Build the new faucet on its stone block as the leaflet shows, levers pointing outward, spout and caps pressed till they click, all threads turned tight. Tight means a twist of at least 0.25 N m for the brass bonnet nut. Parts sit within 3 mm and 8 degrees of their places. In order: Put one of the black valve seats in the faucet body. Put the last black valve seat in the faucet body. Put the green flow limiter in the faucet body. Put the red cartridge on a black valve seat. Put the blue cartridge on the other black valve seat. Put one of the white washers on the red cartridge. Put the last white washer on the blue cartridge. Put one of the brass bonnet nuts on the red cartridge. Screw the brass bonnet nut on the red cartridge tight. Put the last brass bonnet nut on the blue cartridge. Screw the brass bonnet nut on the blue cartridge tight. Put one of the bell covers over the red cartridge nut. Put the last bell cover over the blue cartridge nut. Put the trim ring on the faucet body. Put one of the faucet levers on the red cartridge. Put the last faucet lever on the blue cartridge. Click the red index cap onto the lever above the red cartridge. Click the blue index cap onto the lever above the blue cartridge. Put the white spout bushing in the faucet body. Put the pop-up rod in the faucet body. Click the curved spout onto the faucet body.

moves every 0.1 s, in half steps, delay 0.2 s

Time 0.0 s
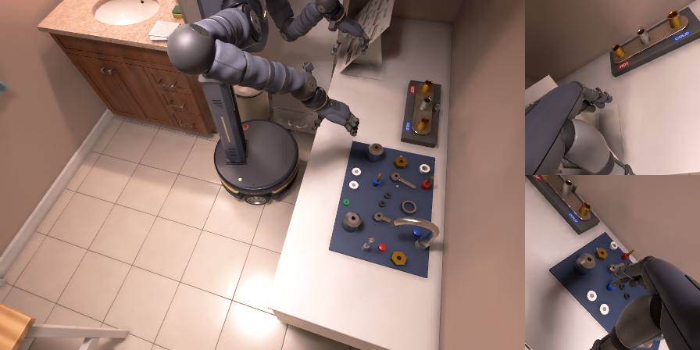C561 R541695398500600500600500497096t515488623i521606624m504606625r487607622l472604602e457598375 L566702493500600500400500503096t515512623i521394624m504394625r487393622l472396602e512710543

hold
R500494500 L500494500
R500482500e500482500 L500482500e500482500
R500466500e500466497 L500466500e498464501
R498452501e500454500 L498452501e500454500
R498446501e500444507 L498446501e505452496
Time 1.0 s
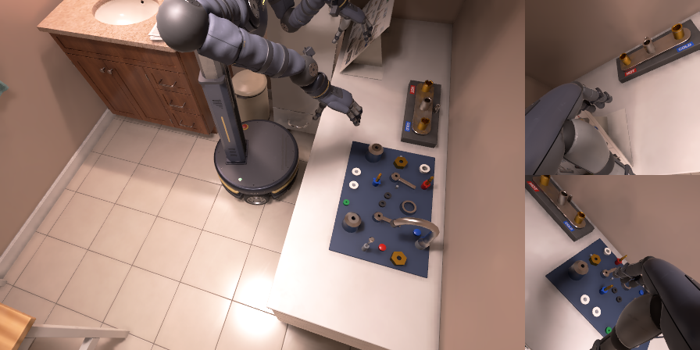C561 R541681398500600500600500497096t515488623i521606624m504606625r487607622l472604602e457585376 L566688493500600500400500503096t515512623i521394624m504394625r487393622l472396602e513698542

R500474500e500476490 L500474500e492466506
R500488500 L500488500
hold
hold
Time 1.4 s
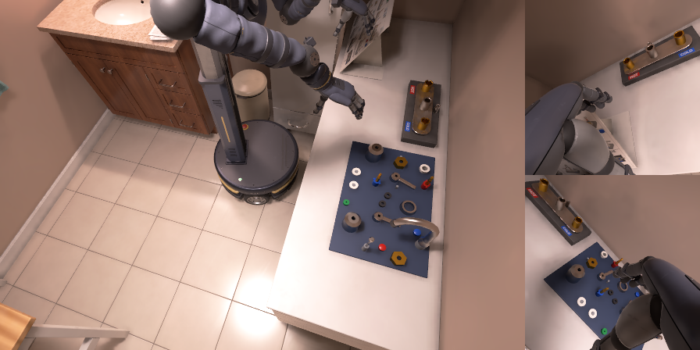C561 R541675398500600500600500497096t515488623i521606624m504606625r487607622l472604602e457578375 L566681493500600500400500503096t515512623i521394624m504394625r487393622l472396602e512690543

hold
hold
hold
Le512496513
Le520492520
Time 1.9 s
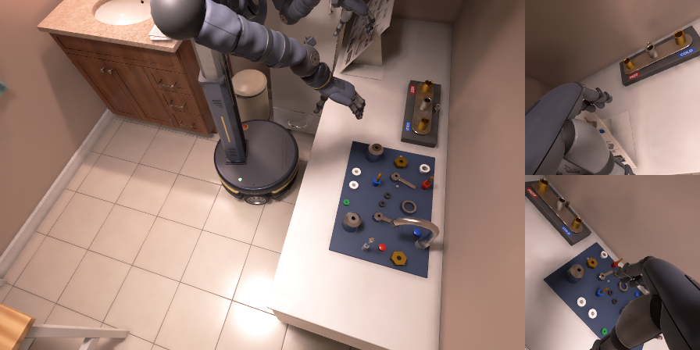C561 R541675398500600500600500497096t515488623i521606624m504606625r487607622l472604602e457578375 L566682493500600500400500503096t515512623i521394624m504394625r487393622l472396602e512690543

hold
hold
hold
hold
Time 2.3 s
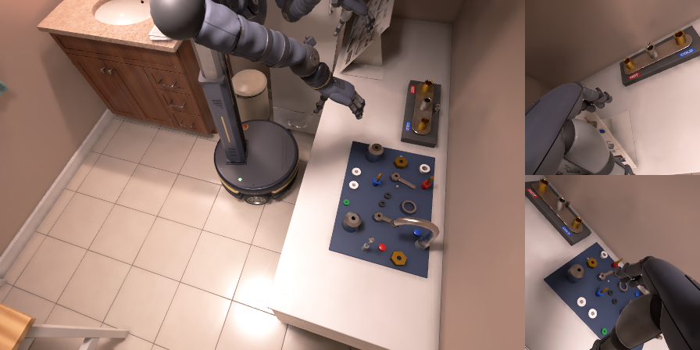C561 R541675398500600500600500497096t515488623i521606624m504606625r487607622l472604602e457578375 L566681493500600500400500503096t515512623i521394624m504394625r487393622l472396602e515689545

B500500498
B500500493
B500500486
B500500480
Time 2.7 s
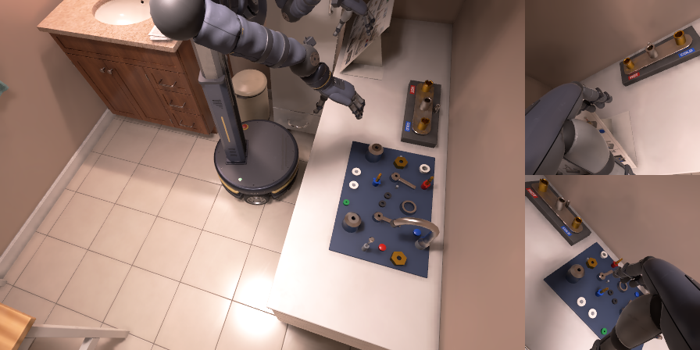C561 R541675397500600500600500497096t515488623i521606624m504606625r487607622l472604602e457578375 L566681493500600500400500503096t515512623i521394624m504394625r487393622l472396602e515689545

B500500473
R496500498 B500500467
L499500498 B500500461
B500500456
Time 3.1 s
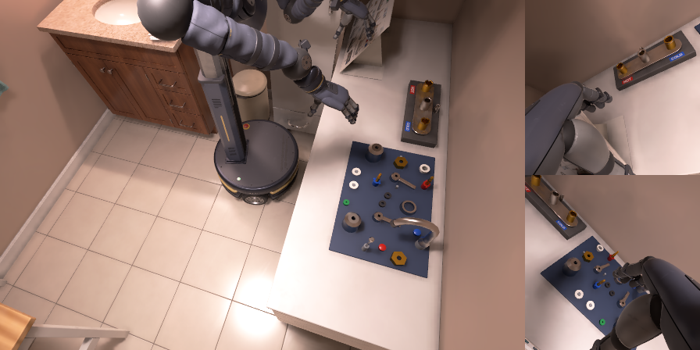C561 R535675393500600500600500491096t515488623i521606624m504606625r487607622l472604602e450578375 L566681487500600500400500509096t515512623i521394624m504394625r487393622l472396602e517689542

B500500451
B500500446
B500500441
B500500436
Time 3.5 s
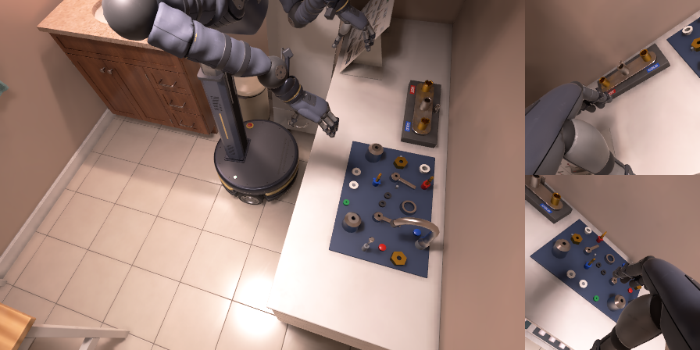C561 R520675384500600500598500478096t515488623i521606624m504606625r487607622l472604602e433578377 L563682473500600500402500522096t515512623i521394624m504394625r487393622l472396602e522689534

B500500432
B500500428
B500500425
R497500501 L498498499 B500500422
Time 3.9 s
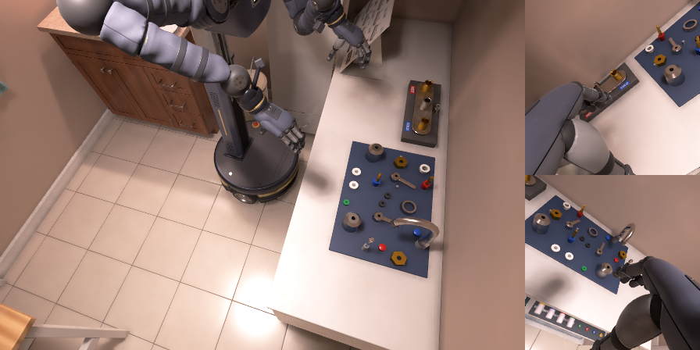C561 R496675374500600500592500460096t515488623i521606624m504606625r487607622l472604602e410578383 L555682453500600500408500540096t515512623i521394624m504394625r487393622l472396602e526689521

B500500420
B500500417
R500498500 B500500416
B500500415
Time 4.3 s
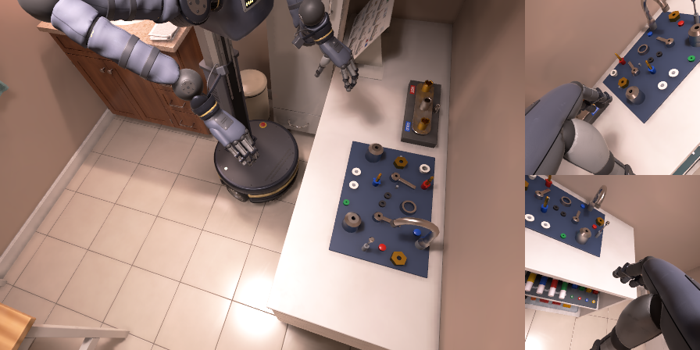C561 R465675368500600500580500440096t515488623i521606624m504606625r487607622l472604602e384578398 L541681432500600500420500560096t515512623i521394624m504394625r487393622l472396602e528689504

B500500414
B500500413
B500500414
B500500415
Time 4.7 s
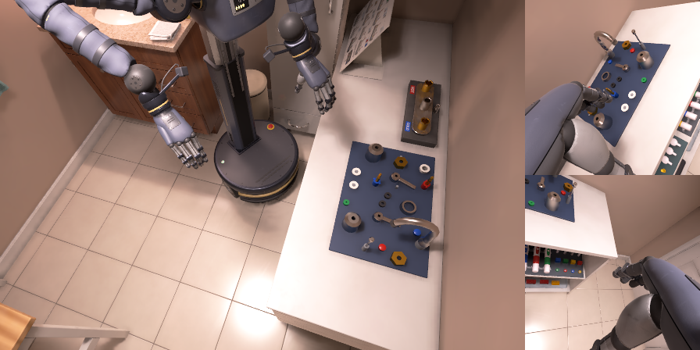C561 R431675370500600500562500422096t515488623i521606624m504606625r487607622l472604602e359577419 L520681413500600500438500578096t515512623i521394624m504394625r487393622l472396602e526688486

B500500417
B500500418
B500500421
B500500423
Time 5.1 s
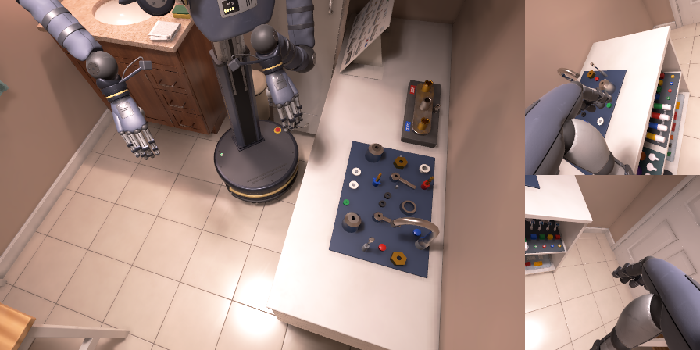C561 R398675381500600500541500409096t515488623i521606624m504606625r487607622l472604602e342577447 L495681399500600500459500591096t515512623i521394624m504394625r487393622l472396602e520688468

B500500427
B500500430
L503500501 B500500435
B500500439
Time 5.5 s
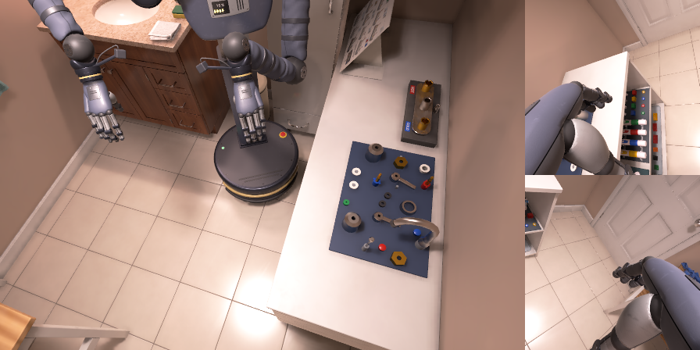C561 R371675398500600500518500402096t515488623i521606624m504606625r487607622l472604602e332577475 L470681393500600500482500598096t515512623i521394624m504394625r487393622l472396602e510688455

B500500444
R502500499 B500500448
B500500454
R502500499 B500500460
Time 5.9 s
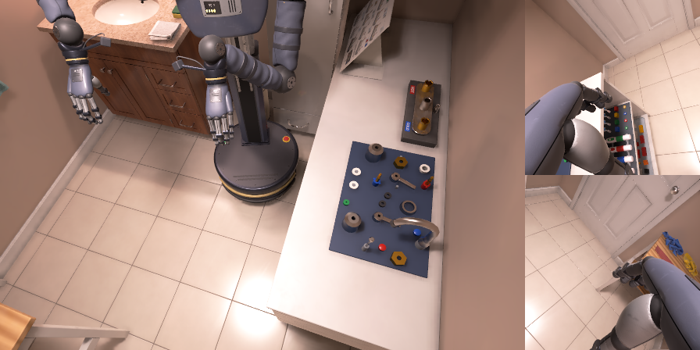C561 R353675415500600500500500400096t515488623i521606624m504606625r487607622l472604602e329577498 L450681393500600500500500600096t515512623i521394624m504394625r487393622l472396602e500689446

B500500466
B500500471
L503500500 B500500477
B500500484
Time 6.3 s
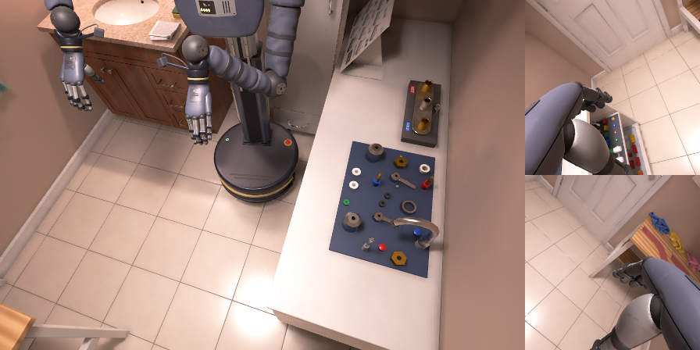C561 R343675429500600500487500401096t515488623i521606624m504606625r487607622l472604602e329578514 L436681394500600500513500599096t515512623i521394624m504394625r487393622l472396602e493689440

R503500497 B500500491
L501500499 B501500497
B508500507
B520500520
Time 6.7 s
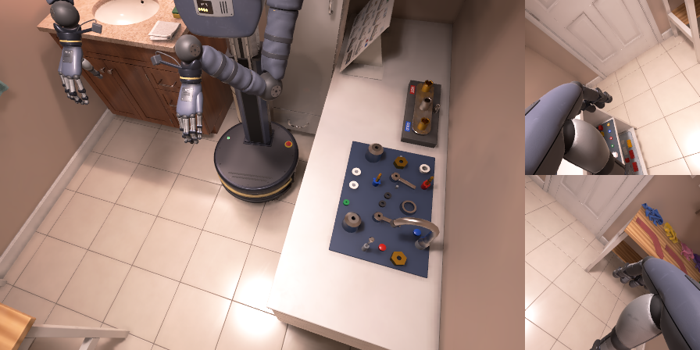C561 R340675435500600500482500402096t515488623i521606624m504606625r487607622l472604602e330578521 L431681396500600500518500598096t515512623i521394624m504394625r487393622l472396602e490689439

L501502493 B534501535
B545502546
R502504485 L504506486 B554503554
B560503558
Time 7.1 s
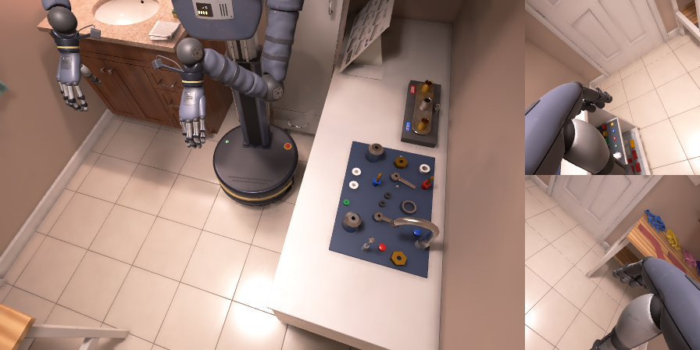C561 R342674423500600499487499401096t515488623i521606624m504606625r487607622l472604602e328578507 L435681388500600499513501599096t515512623i521394624m504394625r487393622l472396602e492689433

B562503560
B561503560
B557503557
R503498501 B551503550
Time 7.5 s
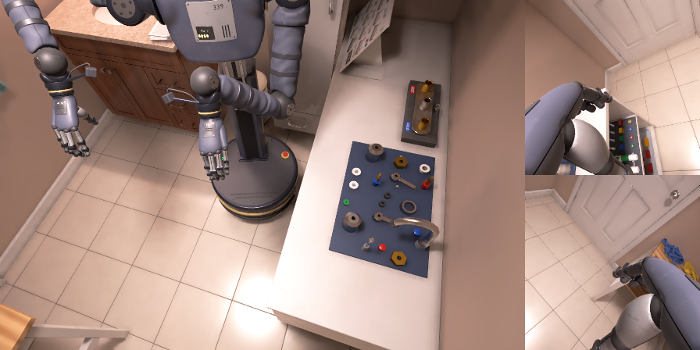C561 R356675377500600500504500400096t515488623i521606624m504606625r487607622l472604602e326578459 L453682359500600500496500600096t515512623i521394624m504394625r487393622l472396602e501689415

B541502540
B529501528
R496496511 B516501514
R493496514 L494494511
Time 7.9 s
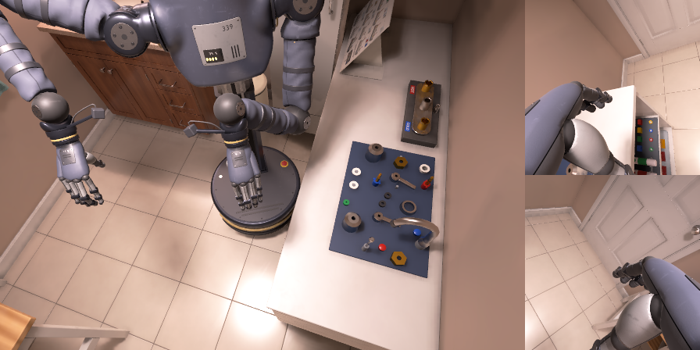C561 R374675340500600501520501402096t515488623i521606624m504606625r487607622l472604602e332578418 L473682338500600501480499598096t515512623i521394624m504394625r487393622l472396602e512689401

R494496513
hold
hold
hold
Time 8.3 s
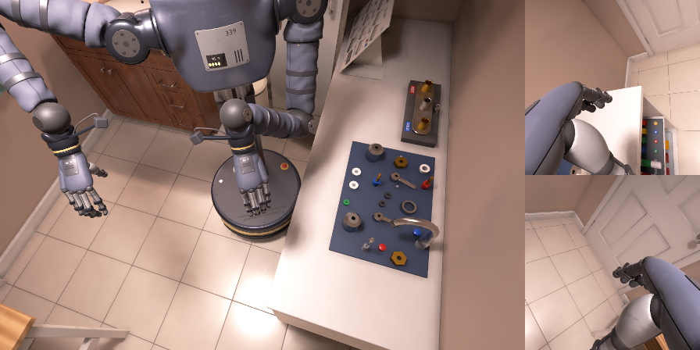C561 R377675336500600500522500402096t515488623i521606624m504606625r487607622l472604602e334578411 L476681336500600500478500598096t515512623i521394624m504394625r487393622l472396602e513689398

B500500500 E501500
E512500
E532500
E560500
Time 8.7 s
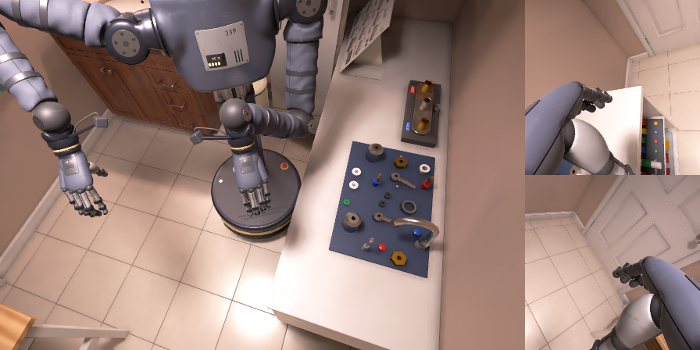C561 R377675336500600500522500402096t515488623i521606624m504606625r487607622l472604602e334578411 L476682335500600500478500598096t515512623i521394624m504394625r487393622l472396602e513689398

L500500500 E588501
E615501
E637501
E655501
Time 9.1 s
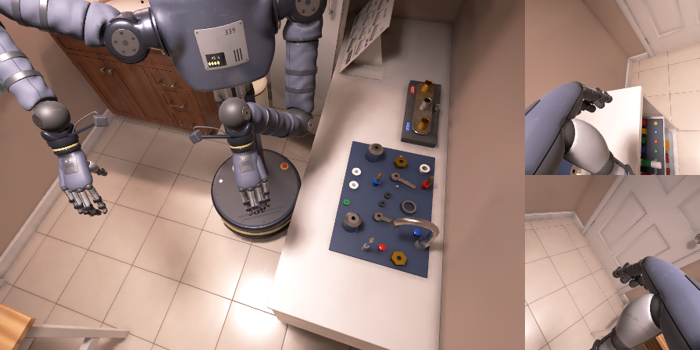C561 R377675336500600500522500402096t515488623i521606624m504606625r487607622l472604602e334578411 L476681336500600500478500598096t515512623i521394624m504394625r487393622l472396602e513689398

E667501
E672501
E672501
E665501
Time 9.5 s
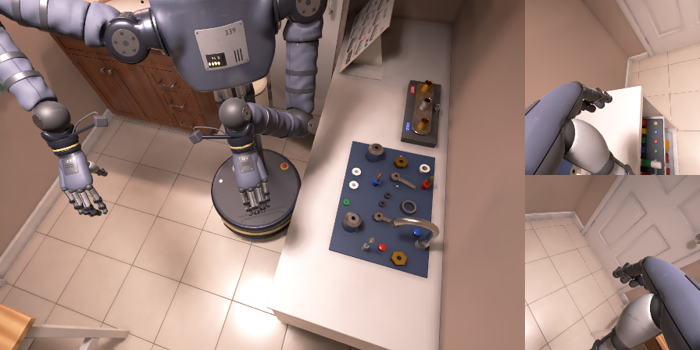C561 R377675336500600500522500402096t515488623i521606624m504606625r487607622l472604602e334578411 L476681336500600500478500598096t515512623i521394624m504394625r487393622l472396602e513689398

E652501
E633501
E609501
E581500
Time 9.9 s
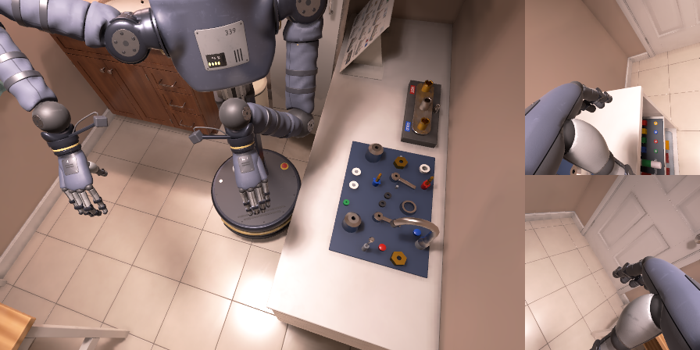C561 R377675336500600500522500402096t515488623i521606624m504606625r487607622l472604602e334578411 L476681336500600500478500598096t515512623i521394624m504394625r487393622l472396602e513689398

E551500
hold
hold
hold
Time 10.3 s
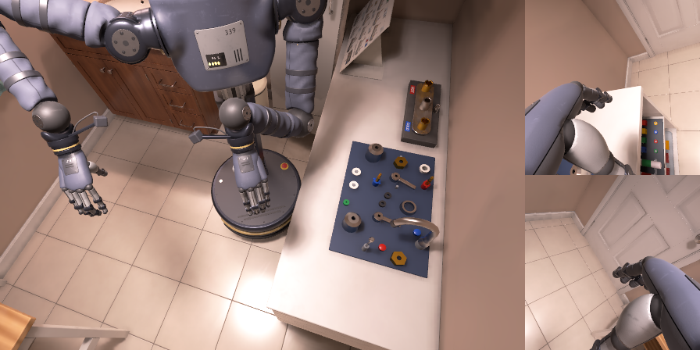C561 R377675336500600500522500402096t515488623i521606624m504606625r487607622l472604602e334578411 L476681336500600500478500598096t515512623i521394624m504394625r487393622l472396602e513689398

hold
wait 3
Lm500503500
Li498500500m500520498r500513502l500503502
Li496500500m500547483r501546492l502524507
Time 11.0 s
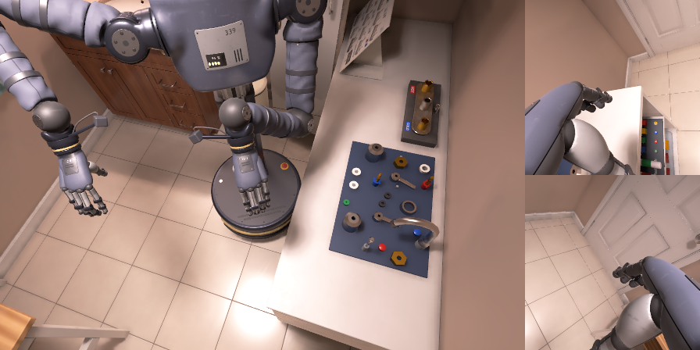C561 R377675336500600500522500402096t515488623i521606624m504606625r487607622l472604602e334578411 L476681336500600500478500598096t515512623i521394624m504394625r487393622l472396602e513689398

Li495500500m502556459r502561468l506556494
Lm502539454r502549450l507561465
Li498500500m502515467r502521458l504538454
Ll501509465
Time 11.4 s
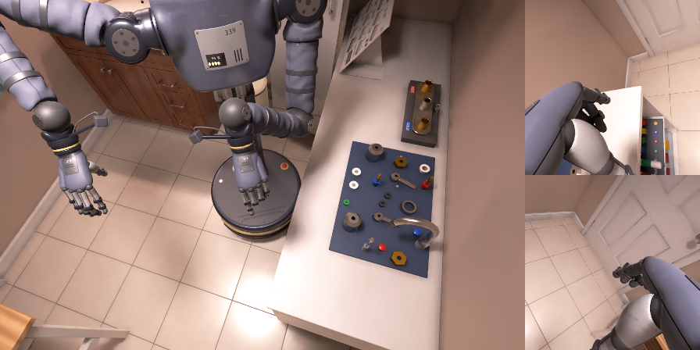C561 R377675336500600500522500402096t515488623i521606624m504606625r487607622l472604602e334578411 L476681336500600500478500598075t515512623i517395624m505450597r488450602l476439605e513689398

Ll500500488
Lt500499500i500502500r500500494l501499495
L510504502t500490501i500510501e518500501
L526508505t500487501i500512501e542500500
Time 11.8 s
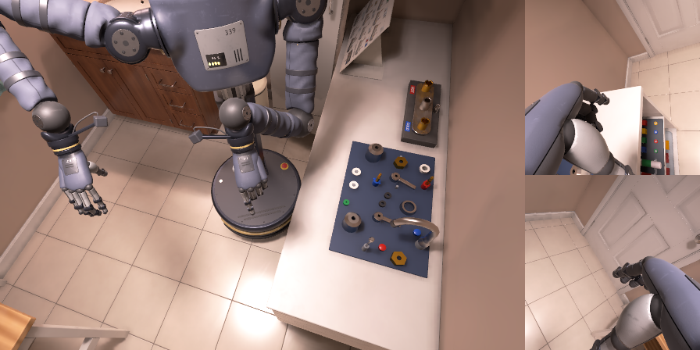C561 R377675336500600500522500402096t515488623i521606624m504606625r487607622l472604602e334578411 L476681336500600500478500598072t515512623i516395624m506456574r490460570l478462562e513689398

L552516511500502500500t500486499i500515494e561508515
L575526516t500488494i500514488e570516538
L591532521500504500500t500487486i500513484e584514552
L595532523500504500500t501489484i501511488e601504555
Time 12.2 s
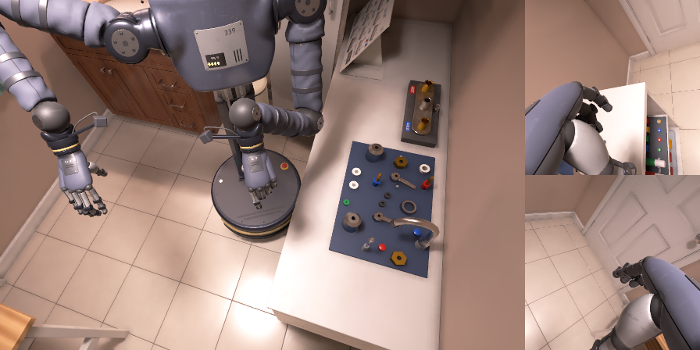C561 R377675336500600500522500402096t515488623i521606624m504606625r487607622l472604602e334578411 L484684337500600500479500598048t515497623i516412622m506456574r490460566l479461560e521689400

L597532523500504500500t501490488i501510494e601498561
L597532521t500495495i500503499e587496570
L595534521500502500500i501503500
L595534521500504500500i500501500
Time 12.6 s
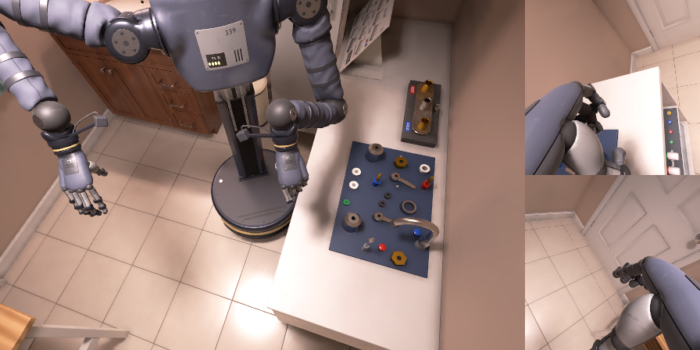C561 R377675336500600500522500402096t515488623i521606624m504606625r487607622l472604602e334578411 L504691342500600500481500598026t517483607i517427608m506456574r490460566l479461560e541691411

L597534521t500493498i501508497m500500498r500499498l500499498
L597532521500502500500t501496500i500501500m500500499r500499500l500499500
L597532521500502500500t501494498i501506498m500500499r500500499l500500499
L597534521500504500500t500501500i499497501r500500501
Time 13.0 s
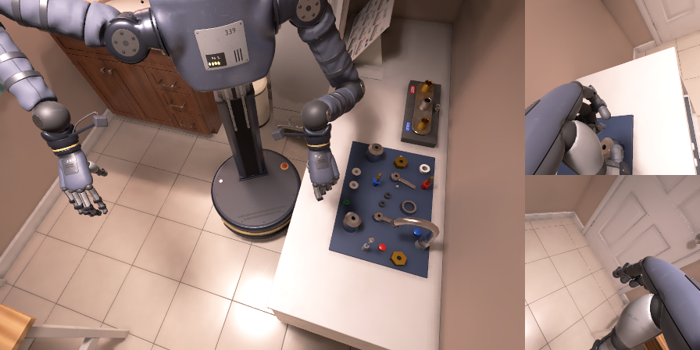C561 R377675336500600500522500402096t515488623i521606624m504606625r487607622l472604602e334578411 L525698346500600500483500599019t516478606i517432606m506456573r490460565l479461559e557688429

L595534521500504500500t500501500m500500501l500500501
L595532523t500501501r500500501
L595532523500502500500
L597534521500504500500
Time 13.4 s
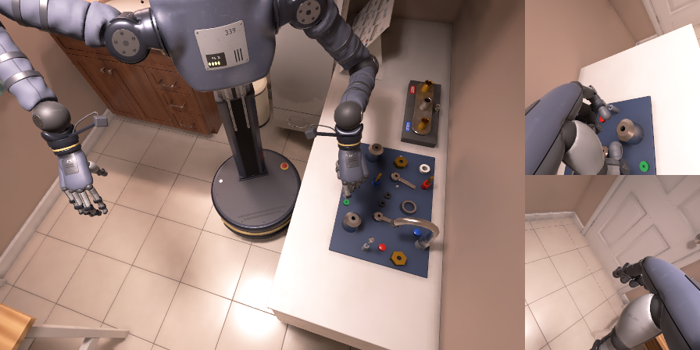C561 R377675336500600500522500402096t515488623i521606624m504606625r487607622l472604602e334578411 L546705350500600500486500599019t517477606i517430607m506456574r490460566l478461559e569681445

L597534521
L597534521500502500500
L595534521500504500500
L595532521
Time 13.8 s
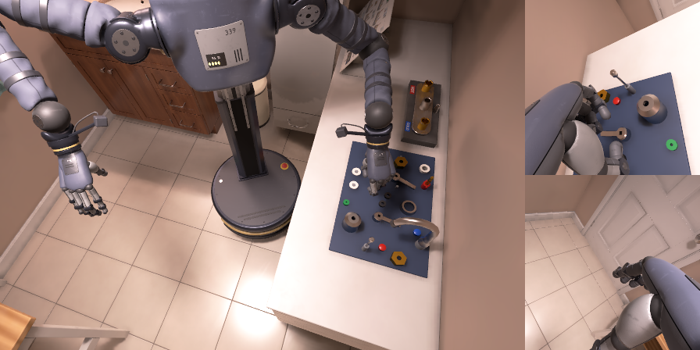C561 R377675336500600500522500402096t515488623i521606624m504606625r487607622l472604602e334578411 L567713355499600500488500599019t517477606i517429607m506456574r490460566l478461560e576671457

L585532518500502498500
L573534516500502498500
L553542513
L536550510
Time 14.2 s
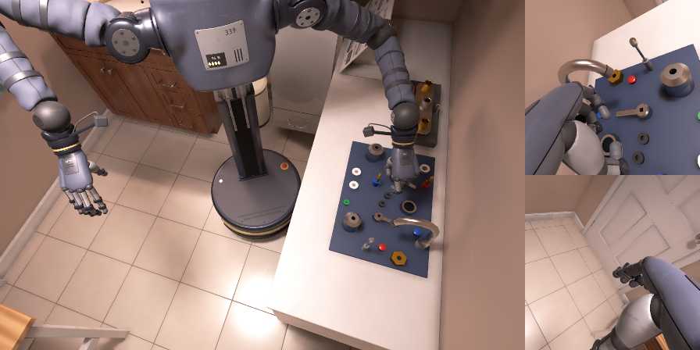C561 R377675336500600500522500402096t515488623i521606624m504606625r487607622l472604602e334578411 L586720359500600500491500600019t517477606i517429607m506456574r490460566l478461560e581663462

L518548505
L508540500
L502524500
L500508500
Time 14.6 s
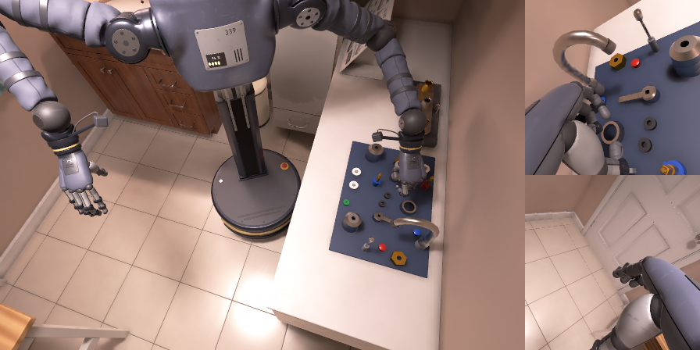C561 R377675336500600500522500402096t515488623i521606624m504606625r487607622l472604602e334578411 L593730361500600500491500600019t517477606i517429607m506456574r490460566l478461560e581663462

hold
hold
L502514502
L504530504
L504550504
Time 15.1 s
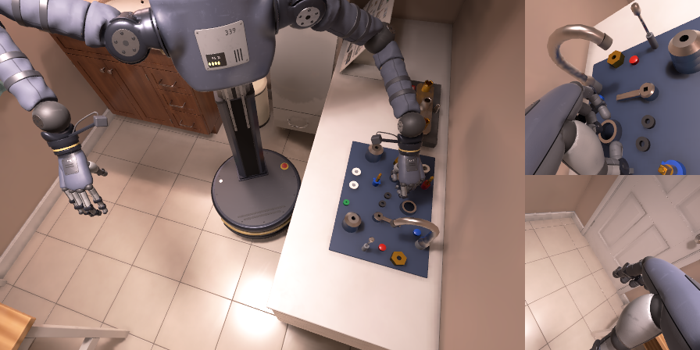C561 R377675336500600500522500402096t515488623i521606624m504606625r487607622l472604602e334578411 L593732361500600500491500600019t517477606i517429607m506456574r490460566l478461560e580665461

L502562502
L500556500
L500540500
L500520500
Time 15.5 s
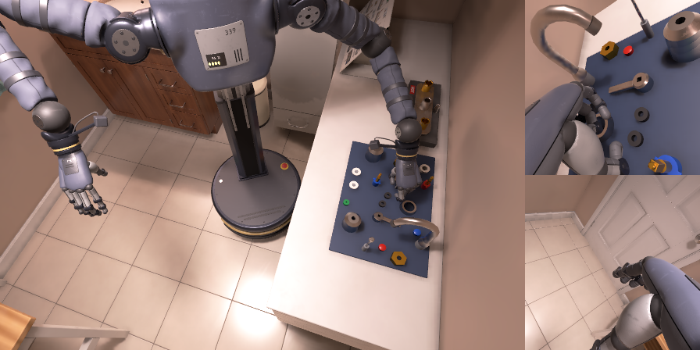C561 R377675336500600500522500402096t515488623i521606624m504606625r487607622l472604602e334578411 L594741361500600500491500600019t517477606i517429607m506456574r490460566l478461560e577669459

hold
hold
L500512500
L500524500
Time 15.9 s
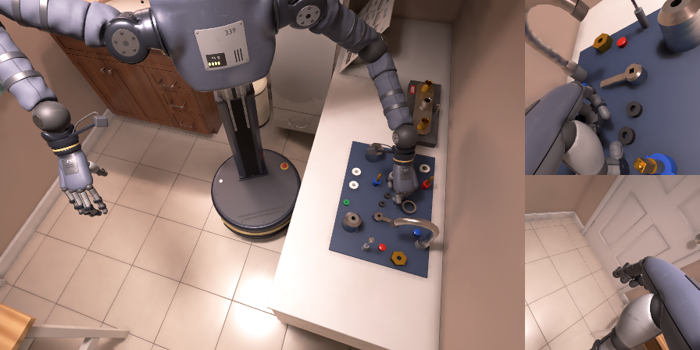C561 R377675336500600500522500402096t515488623i521606624m504606625r487607622l472604602e334578411 L594747361500600500491500600019t517477606i517429607m506456574r490460566l478461560e576671458

L500528500
L500526498498500500500
L500524500
L500522500
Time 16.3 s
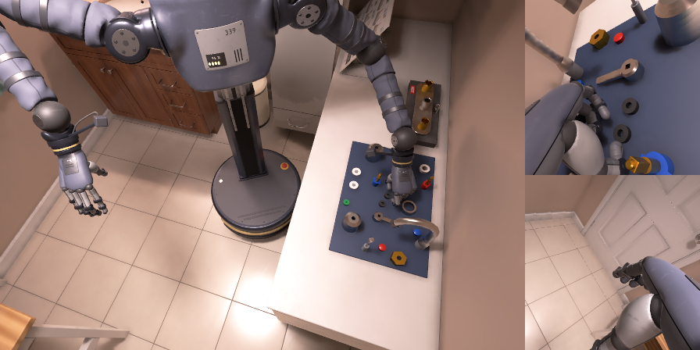C561 R377675336500600500522500402096t515488623i521606624m504606625r487607622l472604602e334578411 L594751361500600500491500600019t517477606i517429607m506456574r490460566l478461560e575673456

L500518500
L500516500
Li500500501
hold
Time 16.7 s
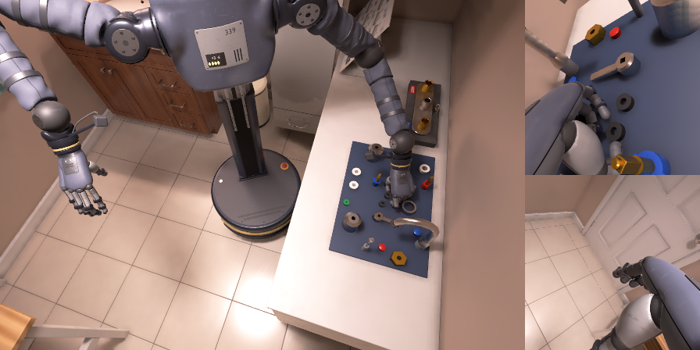C561 R377675336500600500522500402096t515488623i521606624m504606625r487607622l472604602e334578411 L594755361500600499491501600019t517477606i517430607m506456574r490460566l478461560e573674455

L500516502
L500516502t500500501i500499502
hold
hold
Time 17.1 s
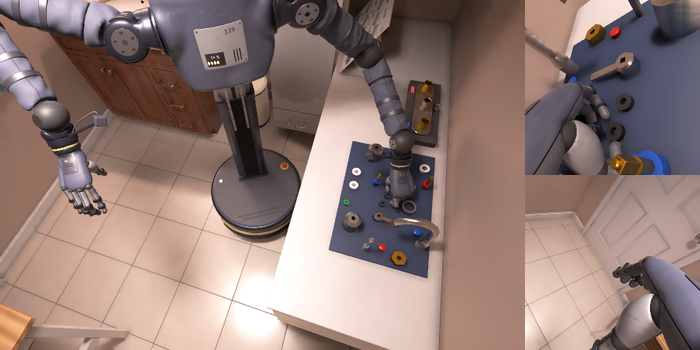C561 R377675336500600500522500402096t515488623i521606624m504606625r487607622l472604602e334578411 L594755361500600499491501600019t517477606i517430607m506456574r490460566l478461560e573675455

Li499499502
hold
Lt500500502
Li499498503
L500510502
L500496502
L500488502t501495500i501505501
L500490500t501494499i501506499
Li501507498
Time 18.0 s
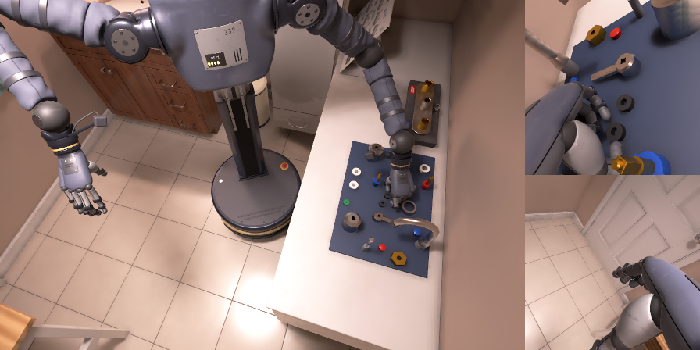C561 R377675336500600500522500402096t515488623i521606624m504606625r487607622l472604602e334578411 L594754361500600499491501600019t517477607i517430609m506456574r490460566l478461560e574674455

Li501506499
Li501505500
Lt500499500i501505500
Lt500501499i500501499
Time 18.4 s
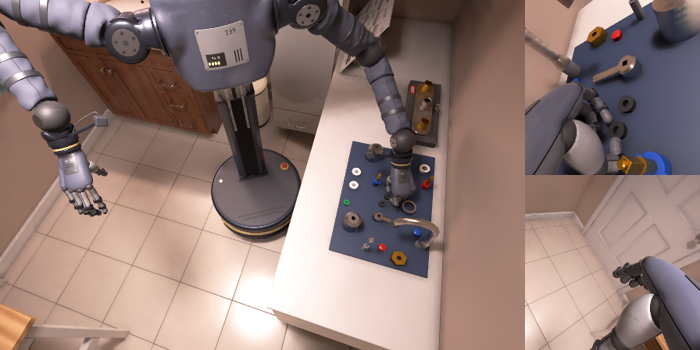C561 R377675336500600500522500402096t515488623i521606624m504606625r487607622l472604602e334578411 L594753361500600499491501600010t518471607i518437608m506456574r490460566l478461560e574674456

Lt500498498i500502498m500500498r500500498l501500498
Lt500496498i500503498m500500497r500500497
Lm500500497l501500497
Li501506498m500500497r500500497
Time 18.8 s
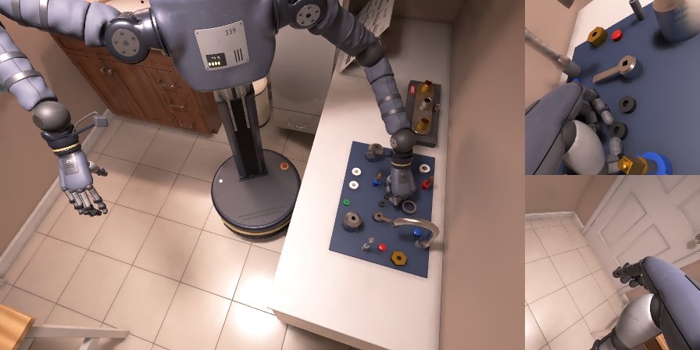C561 R377675336500600500522500402096t515488623i521606624m504606625r487607622l472604602e334578411 L594753361500600500491501600009t518472606i518439608m506456574r490460566l479461560e574674456

Lm500500497r500500497l501500497
Lm500500497r500500497
Lm500500497r500500497l500500498
Lm500500497r500500497l500500498
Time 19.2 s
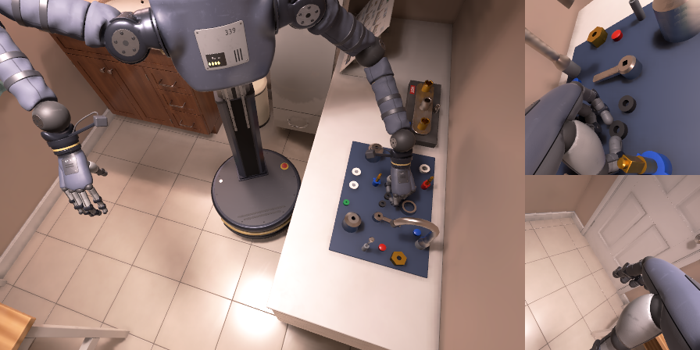C561 R377675336500600500522500402096t515488623i521606624m504606625r487607622l472604602e334578411 L594753361500600499491501600008t518470607i518438608m506456569r490460562l479460556e574674456

hold
Lt499497498m500500497r500499498l500499498
hold
hold
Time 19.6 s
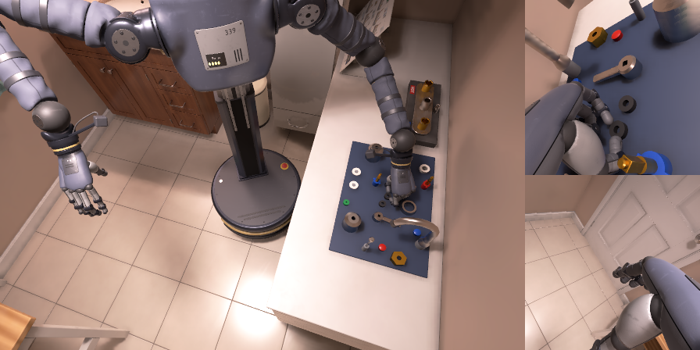C561 R377675336500600500522500402096t515488623i521606624m504606625r487607622l472604602e334578411 L594753361500600499491501600008t518470607i518438608m506456566r490460559l479460553e574673456

Lm500499499r500499499l500499499
hold
hold
Lr499499499l500499499
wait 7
L500486500
L502470502
